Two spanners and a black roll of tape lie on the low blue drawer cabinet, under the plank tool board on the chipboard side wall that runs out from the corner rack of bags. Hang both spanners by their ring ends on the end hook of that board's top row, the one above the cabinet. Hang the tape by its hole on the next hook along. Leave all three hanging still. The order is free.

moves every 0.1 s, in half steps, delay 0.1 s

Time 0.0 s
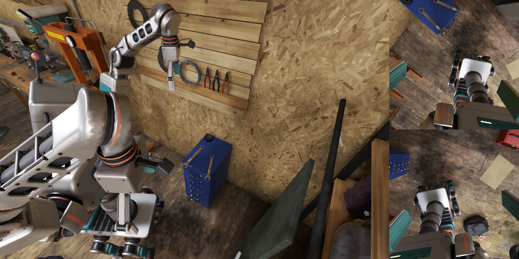C543 R469610306500600500492500400144e400590290 L480610450500600500492500400144e415590478

hold
E502491
E506470
E510449
E511442
E508456
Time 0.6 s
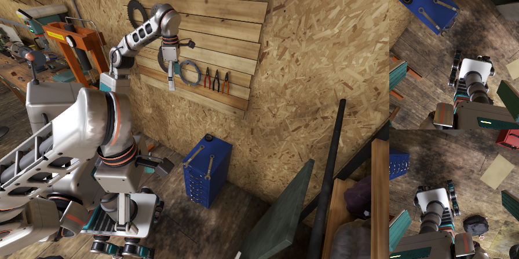C543 R469610306500600500492500400144e400590290 L480610450500600500492500400144e415590478

hold
hold
hold
hold
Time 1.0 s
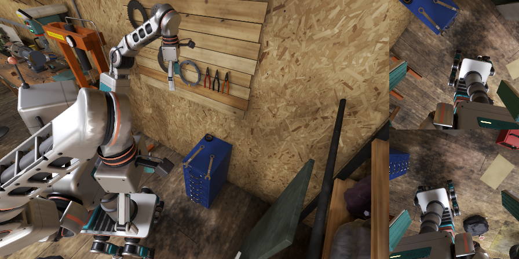C543 R469610306500600500492500400144e400590290 L480610450500600500492500400144e415590478

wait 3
L502502501
L504504501500502500500
L509510501502504501500
L516514501501508503500
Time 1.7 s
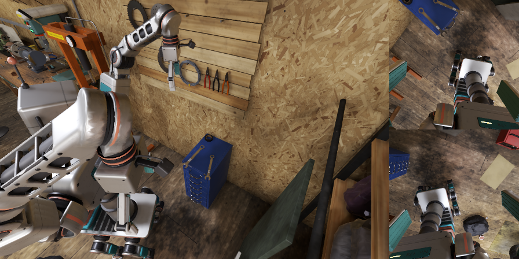C543 R469610306500600500492500400144e400590290 L480610450500600500491500400144e415590478

L522520503501512503500
L528526505501514503500
L533534505501518503500
L538542504501520503500e531516504
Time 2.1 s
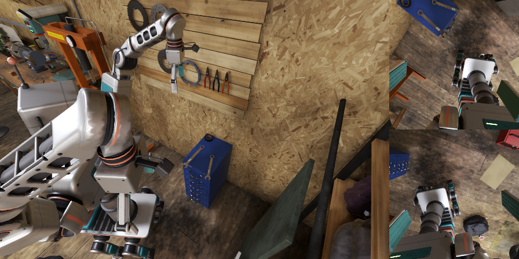C543 R469610306500600500492500400144e400590290 L484614451498600501485500401144e418591478

L547548502501524503500e535518502
L554554502501526503500
L558562500501528503500
L562570501498530503500
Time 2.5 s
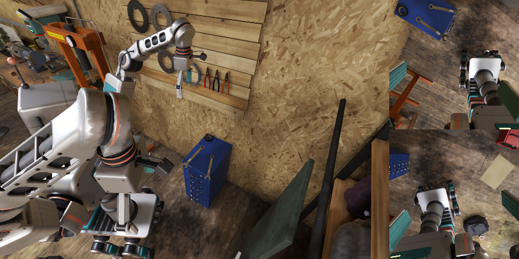C543 R469610306500600500492500400144e400590290 L492622451496600501471500404144e424594479

L566578499496532502500e551534510
L570586496494534501500e552538508
L574594494493536500500e554542510
L575602488490538501500e559550513
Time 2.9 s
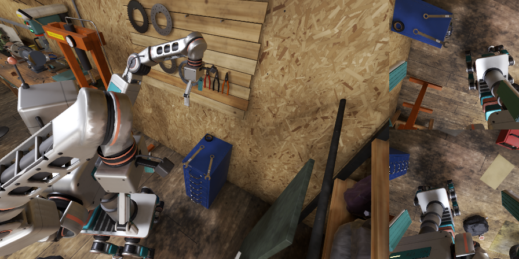C543 R469610306500600500492500400144e400590290 L503635451495600500453498412144e433600480

L579612486488540499500e560554514
L580620481487540498500e560560514
L579628476483540496500e559566516
L578636470480538494500e558572517
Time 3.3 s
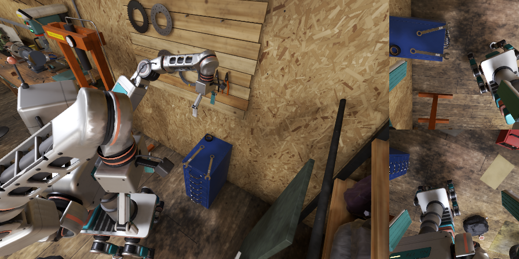C543 R469610306500600500492500400144e400590290 L517655448494600495434492426144e443609481

L576644466477536492500e558578522
L573650462475534491500e556584521
L569654457472534491500e553590518
L566660452470532487500e550596522
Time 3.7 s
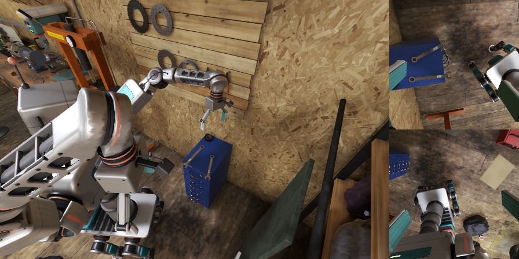C543 R469610306500600500492500400144e400590290 L530679442495598483419486443144e454622484

L561664452468528486500e544600525
L557666451465522484500e540604527
L554666452465518481500e535608526
L548668453463512480500e528614531
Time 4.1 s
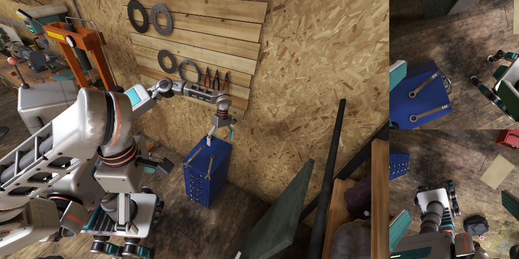C543 R469610306500600500492500400144e400590290 L540707434497594466410483461144e462639486

L543668457464506478500e523618530
L539668463467502478500e513620531
L536668471468496476500e507622529
L531668480471490476500e495622533
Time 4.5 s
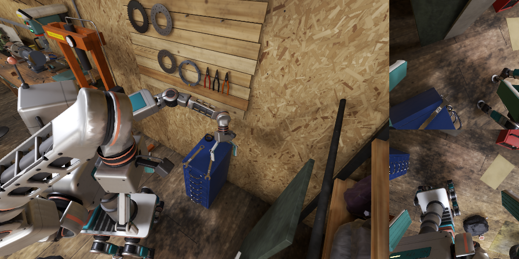C543 R469610306500600500492500400144e400590290 L547736427505585448406487468144e467659490

L526668493473484475500e487622534
L519668508478478476500e479620534
L514670526483474474500e472620534
L507672541488470475500e465618534
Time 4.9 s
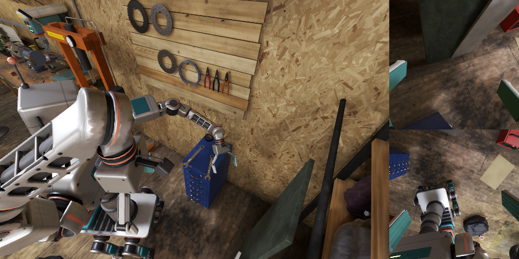C543 R469610306500600500492500400144e400590290 L551765425521575438408494461144e466679494

L500658546491466474500e461610534
L504612529486466474500e461588529
L513548502483468474500e468558522
L519500482482470476500e479534517
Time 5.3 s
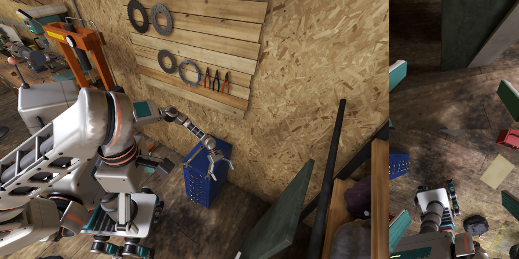C543 R469610306500600500492500400144e400590290 L552789431543566438416503445144e460698499

L520484477487472479500e484520513
L513490487493472486500e487518513
L507502500497470493500
L497512508501470498500e487518513
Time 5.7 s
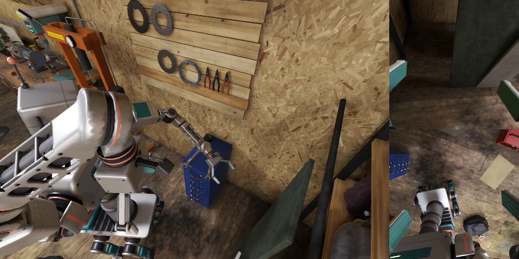C543 R469610306500600500492500400144e400590290 L555787428560556443427508432144e457703502

L487522513505472503500e485518512
L478532519508472510500e486518510
L483536529508470517500e492512504
L494536542508462524500e499506497
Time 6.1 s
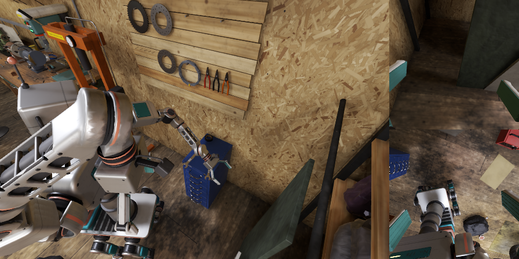C543 R469610306500600500492500400144e400590290 L553791431567559455440508421144e454705504

L506530552507454529500e508500488
L505526557505448532500e514496483
L500524558504448534500e515492481
L488524554503448536500e516492480
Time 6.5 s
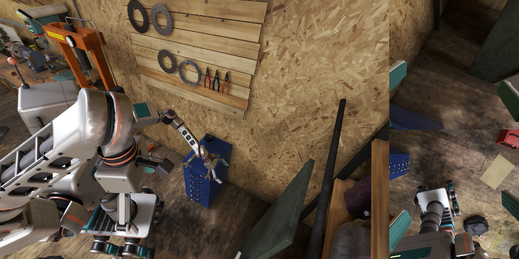C543 R469610306500600500492500400144e400590290 L553796440565572475462503408144e455706502

L477524552500446539500e513492480
L470520555492436540500
L467514557486426539500
L469508556483422532500
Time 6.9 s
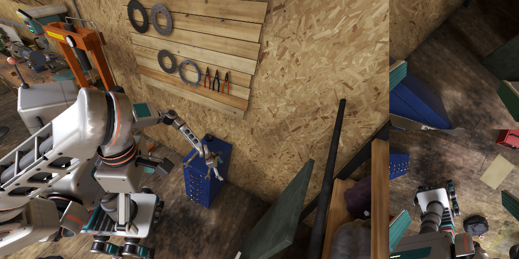C543 R469610306500600500492500400144e400590290 L550800449553585494495496400144e457705500

L470506552482424527500
L470504545484428523500
L469502542487432520500
L468500537489436519500
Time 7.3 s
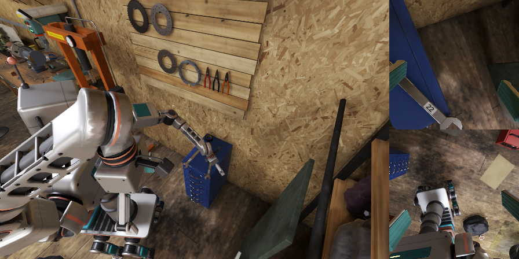C543 R469610306500600500492500400144e400590290 L544801458538592505540488409144e457705499

L469498532491440518500
L468496527491444518500
L467496524492448516500
L468496522493452514500e499504502
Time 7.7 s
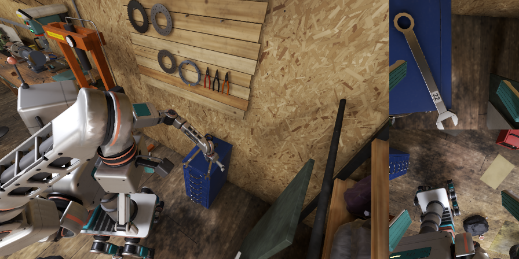C543 R469610306500600500492500400144e400590290 L539801463526596511571489430144e458705499

L471496519496456514500e498506499
L473496515497460512500
L475494512497464512500
L478494512498468511500
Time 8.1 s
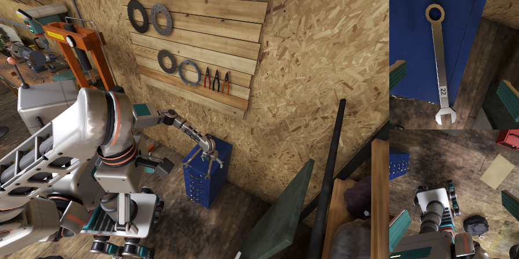C543 R469610306500600500492500400144e400590290 L534800466515598513587493451144e457705499

L479494510498472511500
L483494508499476509500
L485496504498478506500
L488496504499482504500e498506499
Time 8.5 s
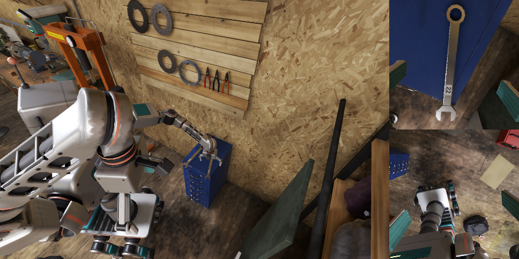C543 R469610306500600500492500400144e400590290 L530799468507599513594498466144e458704499

L491498503499486504500
L492498502
L494498501501496503500
hold
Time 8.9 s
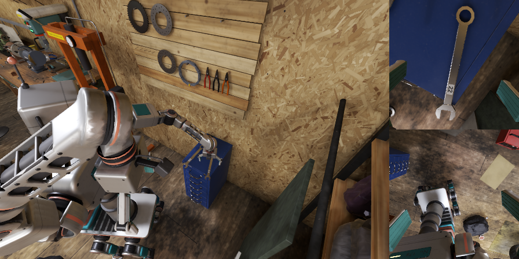C543 R469610306500600500492500400144e400590290 L529799468504599513596500474144e457705499

L499500502500498500500
hold
hold
hold
L502510497500500500460
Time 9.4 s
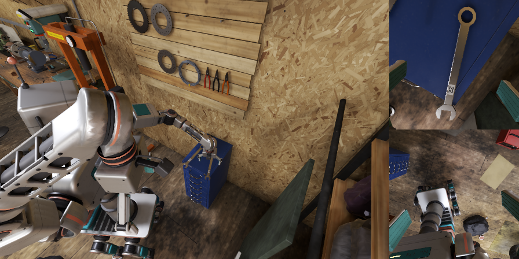C543 R469610306500600500492500400144e400590290 L528799468504599514597500475144e457705499

L505522496500500500460
L506536494500498500460
L506544494500498500460
L504546493500498500460
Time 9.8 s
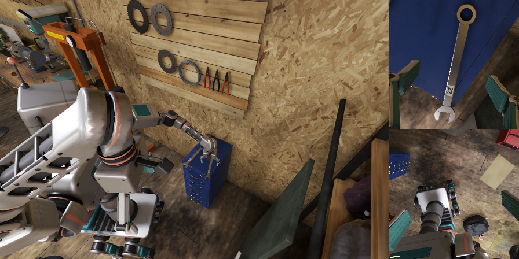C543 R469610306500600500492500400144e400590290 L529801468504599514597500475102e458707497

L503544495500500500460
L501534498500500500483
L500526500
hold
